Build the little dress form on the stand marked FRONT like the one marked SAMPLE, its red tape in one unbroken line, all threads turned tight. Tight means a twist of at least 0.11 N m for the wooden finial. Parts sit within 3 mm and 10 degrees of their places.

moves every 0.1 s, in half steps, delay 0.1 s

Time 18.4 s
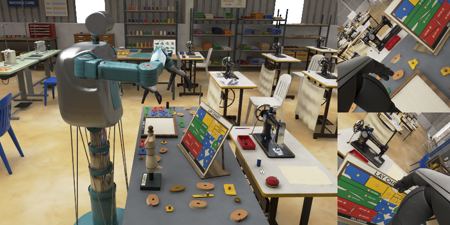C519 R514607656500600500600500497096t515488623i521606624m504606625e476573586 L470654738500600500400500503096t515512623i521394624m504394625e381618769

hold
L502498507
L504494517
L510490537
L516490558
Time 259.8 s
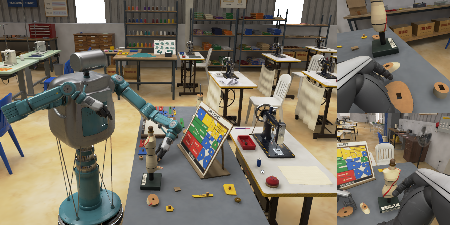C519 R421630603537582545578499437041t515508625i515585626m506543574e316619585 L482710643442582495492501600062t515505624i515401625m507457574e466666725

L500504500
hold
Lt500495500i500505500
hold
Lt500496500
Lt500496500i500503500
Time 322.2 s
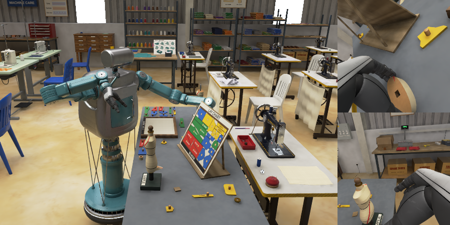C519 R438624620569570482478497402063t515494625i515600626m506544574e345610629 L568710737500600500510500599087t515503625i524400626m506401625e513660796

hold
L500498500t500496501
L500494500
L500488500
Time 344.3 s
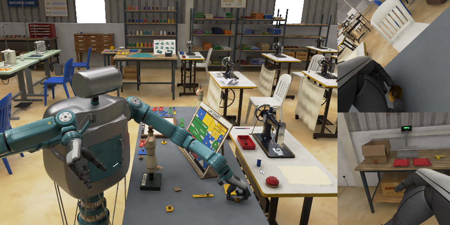C519 R443624452569570482478497402063t515494625i515600626m506544574e350609461 L582713545500600500400500496016t517476607i517433608m506457574e517660606

Li500501500
Lt500499499i500502499m500500499
Lt500498499i500503498m500500497
hold
Lt501497499i501505498m500500497
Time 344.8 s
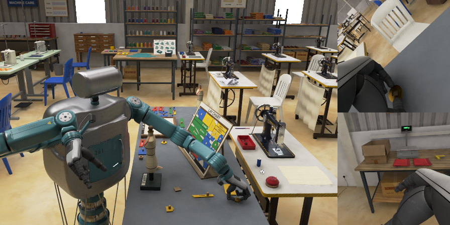C519 R443624452569570482478497402063t515494625i515600626m506544574e350609461 L582713545500600500400500496014t517475607i517434608m506457573e517659606

Lt500497499m500500497
Lm500500497
Lm500500497
L500496500
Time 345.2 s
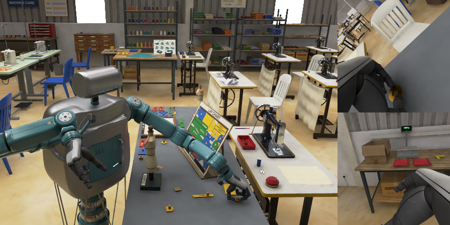C519 R443624452569570482478497402063t515494625i515600626m506544574e350609461 L582713545500600500400500497014t517474607i518434608m506457569e517659606

L500488500m500500497e508492506
L494472500e511486512
L489454501
L482432503t500497498m500499498
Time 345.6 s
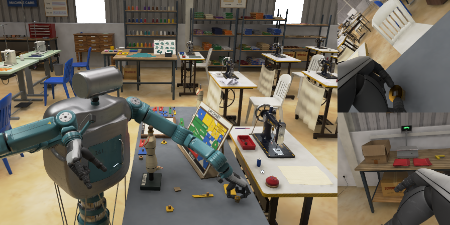C519 R444624452569570482478497402063t515494625i515600626m506544574e350610461 L581709545500600500400500497014t517474607i518434608m506457566e518658607

L475416505497502500500
L468404507494504500500
L462398507494506500500
L460396510493510502500
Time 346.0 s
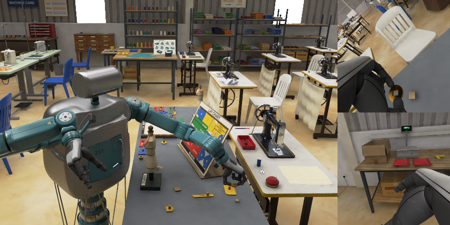C519 R444624452569570482478497402063t515494625i515600626m506544574e350610461 L575691546501600497400501498014t518474607i518434608m506456564e521654613

L457396513492512501500e516468534
L457396516492514501500e514466533
L455396516492516504500e512466529
L455398519492518504500e511466528
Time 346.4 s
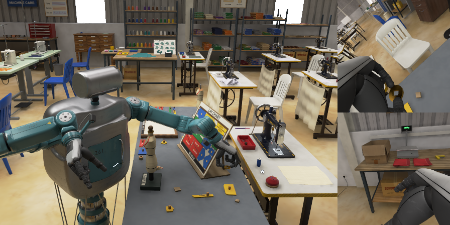C519 R444624452569570482478497402063t515494625i515600626m506544574e350610461 L566669549500600491400501507014t518474607i518434608m506456564e524649621

L452400522493522502500
L451402527493524502500
L450402531495526503500e507454532
L449406535496530502500e505436549
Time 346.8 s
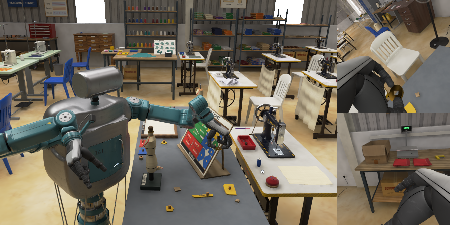C519 R443624452569570482478497402063t515494625i515600626m506544574e350610461 L556648554497599486403501523014t518474607i518434608m506456564e526642627

L448412543499534502500e502432557
L448424553500536503500e495442564
L448436561502538501500e489458569
L452458572503536500500
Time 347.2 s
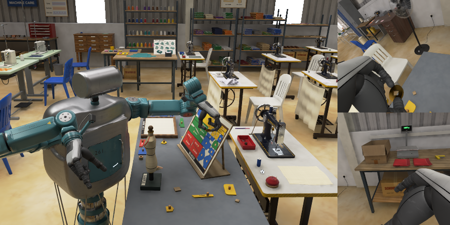C519 R444624452569570483478497402063t515494625i515600626m506544574e350610461 L545631564494599486411501546014t518474607i518434608m506456564e526629638

L460480578503532500500
L468506581503526500500
L477530580503520500500
L484540571502514501500
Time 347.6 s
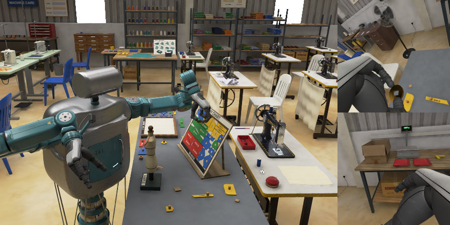C519 R444624452569570483478497402063t515494625i515600626m506544574e350610461 L537629580493599489423501564014t518474607i518434608m506456564e521627655

L490538555
L496530536502502501500
L499520523
L500512513
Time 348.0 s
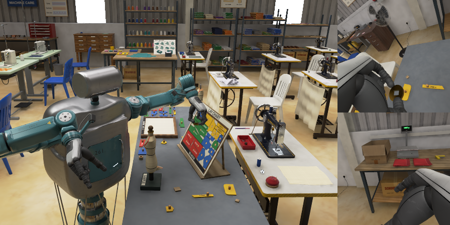C519 R443624452569570483478497402063t515494625i515600626m506544574e350610461 L535636591492599491426500567014t518474607i518434608m506456564e509625673

hold
hold
hold
B499496500
B498485501
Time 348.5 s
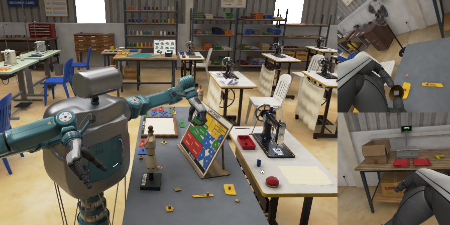C519 R444624452569570482478497402063t515494625i515600626m506544574e350610461 L535637592491599491426500567014t518474607i518434608m506456564e507624675

B496469502
B495456503
B494449504
B494449504
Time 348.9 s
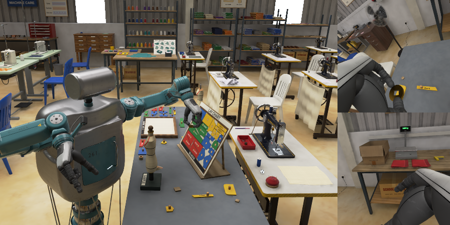C519 R436624444569570483479497402063t515494625i515600626m506544574e342609452 L526637584491599491425500567014t518474607i518434608m506456564e498624668

B494456503
B496468502
B498484501
hold
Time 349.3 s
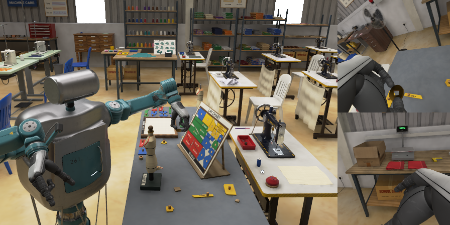C519 R423625430569570484480497402063t515494625i515600626m506544574e329610438 L512637571492599491425500566014t518474607i518434608m506456564e483624655

hold
hold
hold
hold
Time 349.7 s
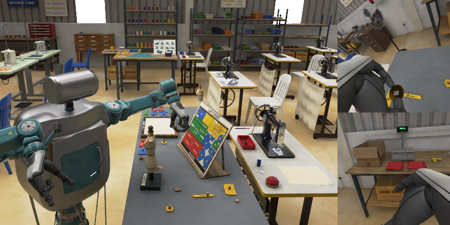C519 R423624431569570483480497402063t515494625i515600626m506544574e329610438 L512637572492599491425500566014t518474607i518434608m506456564e483624655

hold
L500504503
L498506506
L497516513500502500500
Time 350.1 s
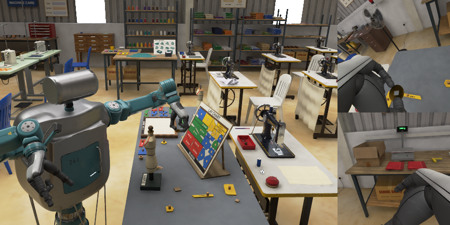C519 R423624430569570483480497402063t515494625i515600626m506544574e329610438 L512637572492599491425500566014t518474607i518434608m506456564e482623655

L496528520500504500500t499497498i500504499
L493548530501510498500
L489564538503514497500
L487578544503518497500
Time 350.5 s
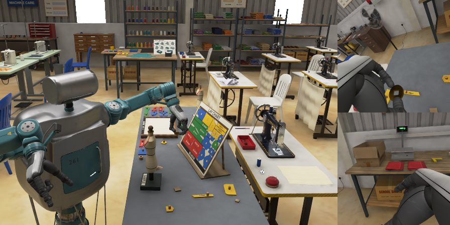C519 R423624430569570484480497402063t515494625i515600626m506544574e329610438 L511644576492599492427500569014t517474607i517434609m506456564e474619662

L485588545503522497500
L487592544504524495500
L485592542504524495500
L486594541504522495500
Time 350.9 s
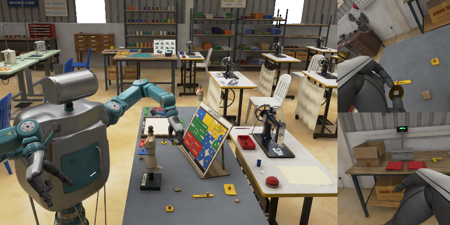C519 R423624430569570484480497402063t515494625i515600626m506544574e329610438 L508662585494600495438500579013t517473607i517434609m506456564e460610669

L485594540502522494500e482500509
L485594540504520493500e490506505
L486594541504518493500
L486594538504514495500
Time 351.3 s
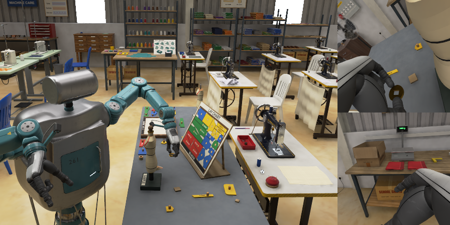C519 R423624430569570484480497402063t515494625i515600626m506544574e329609438 L505682594497600498452500588013t517473607i517434609m506456564e456610671

L487590534503510497500
L489578528501506498500
L492562522
L494542513
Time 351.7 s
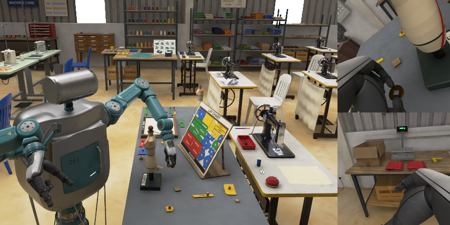C519 R423624430569570484480497402063t515494625i515600626m506544574e329609438 L502701601500600500459500591013t517473607i517434609m506456564e459611670

L498526506
L499512502
hold
hold
